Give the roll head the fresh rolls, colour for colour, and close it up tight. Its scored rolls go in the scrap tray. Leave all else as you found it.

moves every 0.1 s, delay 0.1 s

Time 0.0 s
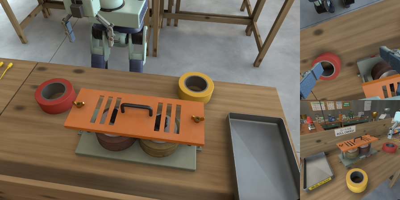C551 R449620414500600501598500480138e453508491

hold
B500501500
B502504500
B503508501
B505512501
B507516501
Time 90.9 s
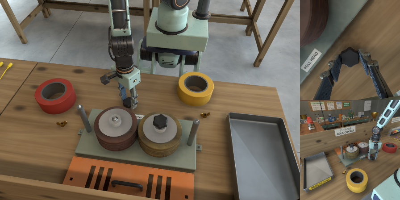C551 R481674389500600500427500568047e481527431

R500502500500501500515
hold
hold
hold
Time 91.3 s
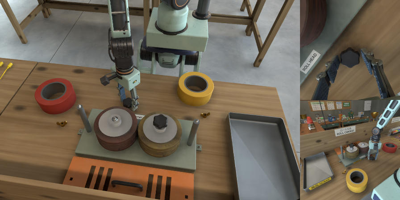C551 R481674389500600500427500569062e481527431

hold
R500500500
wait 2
R500486500
R500470499
R499455495500505500500
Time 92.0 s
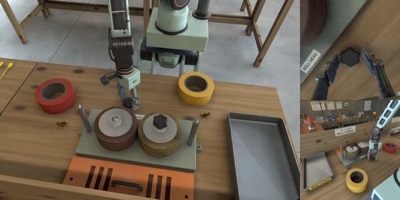C551 R481670389500600500427500569062e483523435

R497448488500512500491
R494448475500517500500
R493454463500520499500
R490462452500522499500
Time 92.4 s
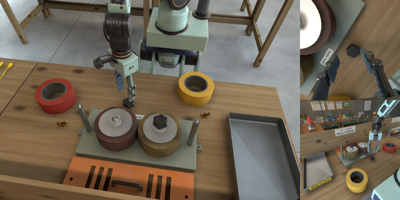C551 R479649381499600500442500581053e491517442

R489471446500522499500
R490481448500519500500
R491488454500515500500
R492492463500511500500
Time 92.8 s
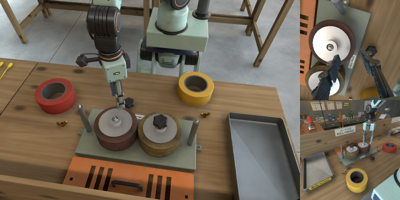C551 R474638360500600501469500595053e488522431

R494495475499506500500
R497497487
R499499496
hold
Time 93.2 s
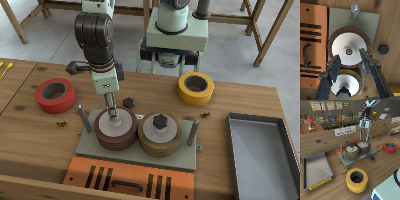C551 R472636350500600500476500597053e486525427

hold
R501508500
R501517500
R501523499500501500500
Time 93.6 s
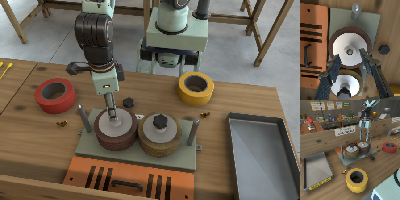C551 R472638350500600500476500597053e486526426

R501523499
R502519499
R501513500
R500507500
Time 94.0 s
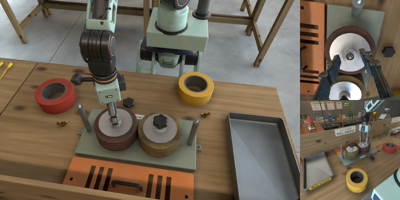C551 R473647350500600500477500597053e484529423

hold
hold
R500499500500500500472
hold
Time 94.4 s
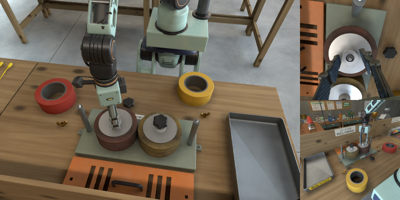C551 R473648350500600500477500597053e484529423

hold
R500500500
hold
hold
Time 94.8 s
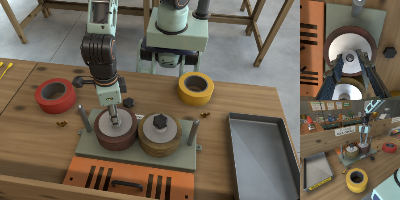C551 R473648350500600500477500597037e484529423

hold
hold
R500489500
R500477500
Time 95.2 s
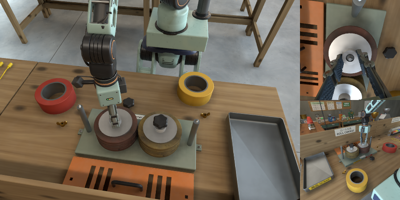C551 R473648350500600500477500597036e484529423

R500466501
R499464504
R497472511
R493486520
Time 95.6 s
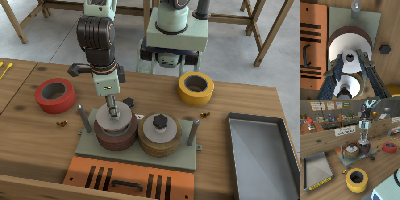C551 R472634351500600500477500597036e488523429

R489503532
R486515543
R484522551
R483525553
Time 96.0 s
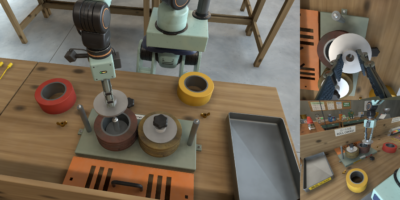C551 R468637367500600499477501597036e489518439

R483530552501500501500
R484534550
R486539544
R488543537
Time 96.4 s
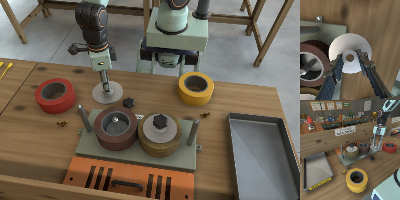C551 R461651389500600500477500597036e486518445

R492542525
R496536513
R499527506
R500518502
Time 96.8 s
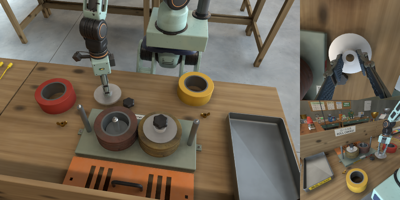C551 R458668398500600500477500597036e477525441

R500512500
R500508500
R500504500
R500503500500500500516
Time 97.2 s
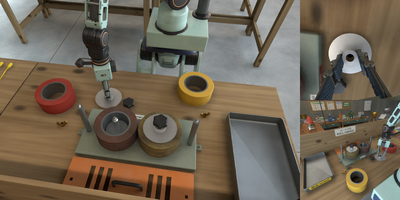C551 R458673399500600500477500597036e476527439

hold
hold
hold
hold
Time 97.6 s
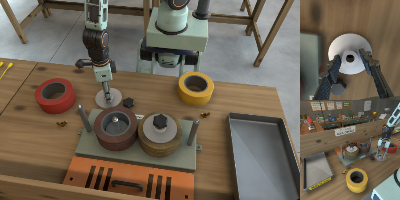C551 R458674399500600500476500597053e475527439

hold
R500486500
R501473499
R504464494500503500500
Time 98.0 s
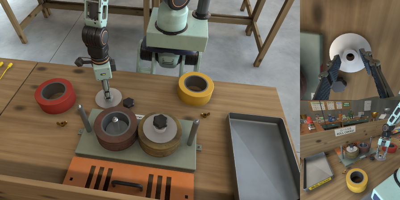C551 R458668398499600500476500597053e478524442

R507462486500507499491
R513463473500511499500
R519465463500514500500
R523468456500516500500
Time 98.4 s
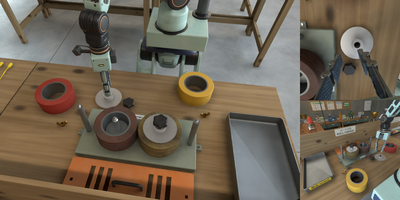C551 R463652388499600500492500600044e488518443

R523471455500516499500
R521474459500513499500
R518479466500510499500
R513484474500507500500
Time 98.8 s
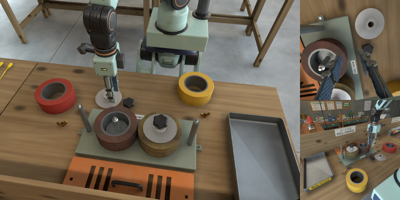C551 R472640370500600500512500599044e494517437

R509489482500504500500
R505494490
hold
hold
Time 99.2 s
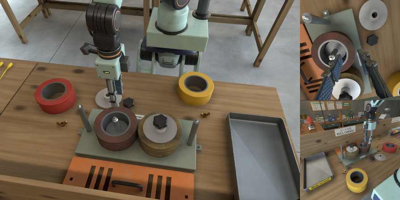C551 R475637365500600501515499599044e494518435

hold
hold
R500509500
R501520500499500500500
R501531500
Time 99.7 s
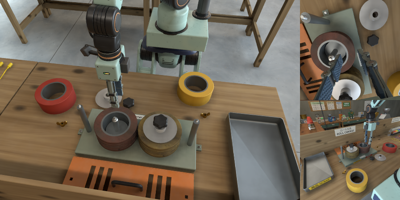C551 R475642365500600500515500599044e493519433

R502536500
R502536499
R500531499
R500524500
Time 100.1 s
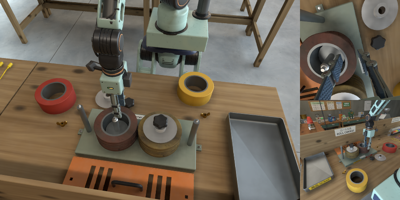C551 R475657365500600500515500599044e488525426

R500516500
R500508500
hold
hold
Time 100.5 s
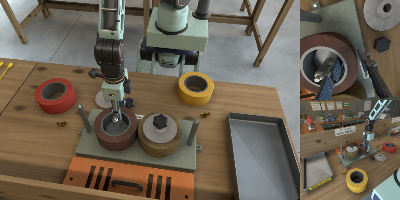C551 R475661365500600500515500599044e487527424

R500500500500500500476
hold
hold
hold
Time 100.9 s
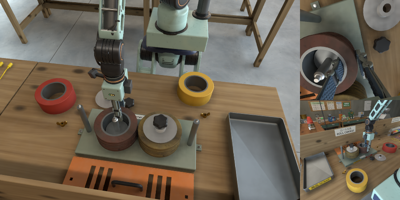C551 R475661365500600500515500599031e487527424

hold
hold
hold
hold
R500496500
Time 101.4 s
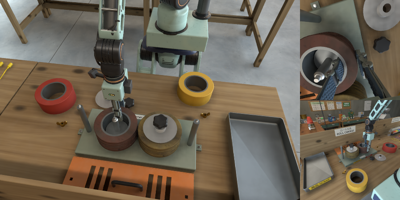C551 R475661365500600500515500599031e487527424

R500492500
R500488500
R500486500
R500483500
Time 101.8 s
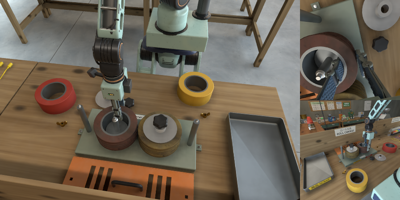C551 R475659365500600502515498599031e488526425

R500479500
R500469501
R500457501
R500448500
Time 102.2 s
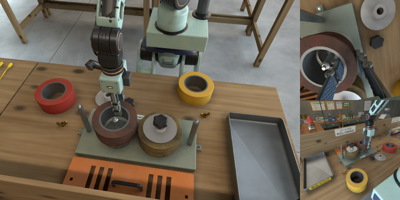C551 R475647365500600501515499599031e492521431

R501446499
R504450498
R510455496
R522464491
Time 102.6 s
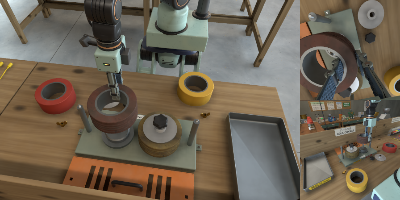C551 R477626365500600501515499599031e499514439

R533474486
R544484481e510498497
R549492480
R550496480
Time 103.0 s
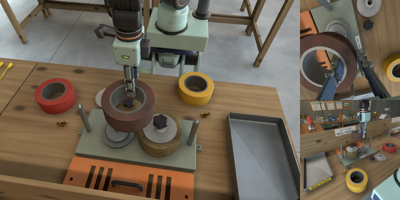C551 R495619357499600502516499599031e504514436

R550497479498499499500
R550497479
R549498480
R551497480
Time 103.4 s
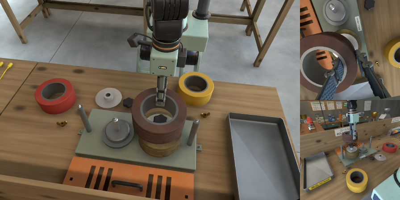C551 R516619348500600502515498599031e507516428

R551497480
R551497480497499499500
R549497480
R549496480
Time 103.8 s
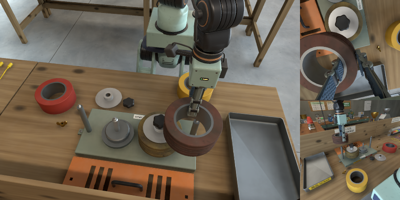C551 R538619339500600501514499599031e513521418

R550497480
R550498480
R549498480
R550500480
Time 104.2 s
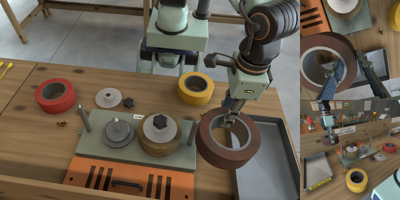C551 R559619330500600501515499599031e522528406

R550504480
R549508480
R547513480
R544519481
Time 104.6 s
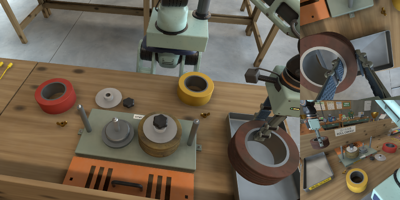C551 R581624321499600501514499599031e536541395

R540526483
R533533486
R525537489
R516536492
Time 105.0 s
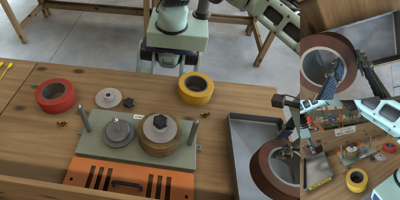C551 R596640315500600501514499599031e548556387

R509532495
R503525497
R501517499
R500506499
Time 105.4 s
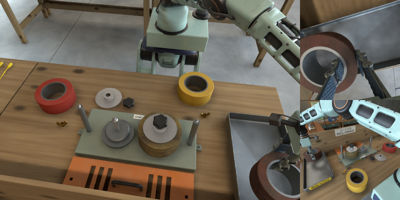C551 R598652314500600501514499599031e550563385

hold
hold
hold
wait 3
R500496499497500500500
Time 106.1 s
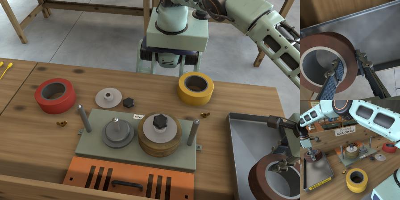C551 R598653314500600501514499599031e550563385

hold
hold
R500496500
hold
R500501501
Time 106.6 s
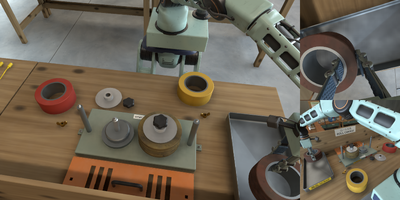C551 R598653314500600500514500599031e550562385

R500511501
R500520500
R501524500
R501522500498499500500
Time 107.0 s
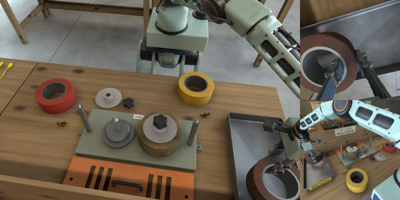C551 R598661314500600500514500599031e550566384

R500517500e499512494
R500511499e499509495
R500506499e501503497
R500503500e502500498
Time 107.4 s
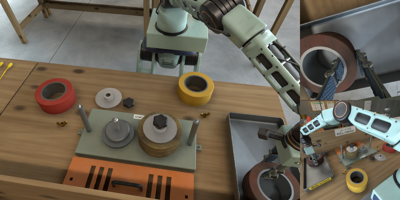C551 R598668314500600500513500599031e550571382

R500504501e502500498
R499504501499500500500e502501497
R499502500e501503496
R499505500502500499513e501504497
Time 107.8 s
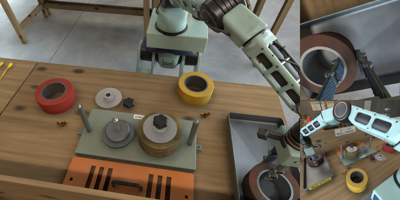C551 R599669314499600498513502599031e550570382

hold
hold
R499502501501500500500
hold
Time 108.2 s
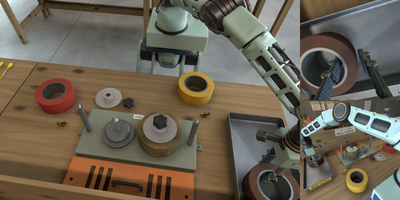C551 R598671314500600499513501599044e550571382

hold
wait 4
R501501501
hold
R500501500
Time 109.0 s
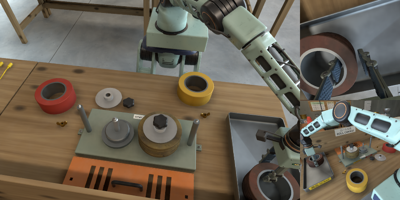C551 R598671314500600500513500599044e551571382

hold
hold
R500485500
R500469500
R499452501
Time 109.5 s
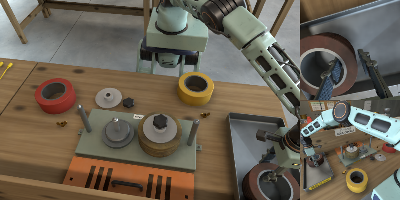C551 R598667314500600500513500599044e550568383

R496444502
R488442505
R477446508
R464454511
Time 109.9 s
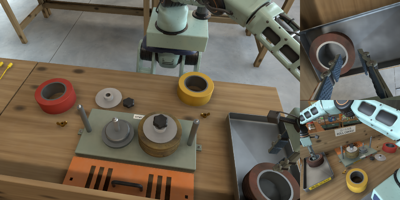C551 R595643315500600499513501599044e545553388

R455463515
R448474518
R443482519e459467522
R440491519
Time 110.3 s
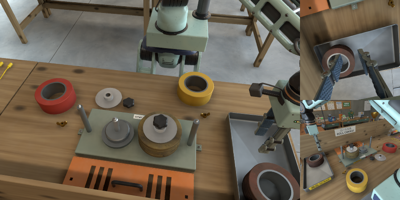C551 R575629322500600499513501599044e528536398

R440496519
R441499520
R440499520501501501500
R440500519
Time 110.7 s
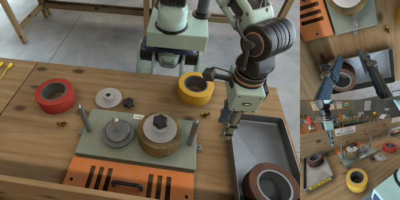C551 R549627331501600499513501599044e515526410

R440500519
R440500520
R439500520
R440500520
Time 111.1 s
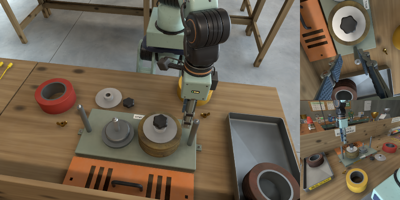C551 R522627340500600499514500599044e506520421

R440500519
R441500519
R440501520e481498518
R440500520
